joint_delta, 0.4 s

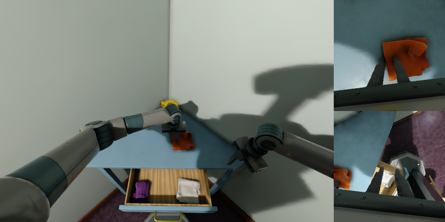R joints 23 62 -48 133 -117 87 -45, 368 -300 933, -4 13 -99, -97 -24 0, 35. L joints 53 7 -80 73 -126 79 -117, 582 -48 814, 1 -7 -100, -4 -100 7, 27. Torso joints 874. Base. Head 0 49. Camera 133 -1 1596, 66 0 -75, 0 -100 0

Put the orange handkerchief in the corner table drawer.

R500500500500501500500500 L498492499493497493502486 B500500500
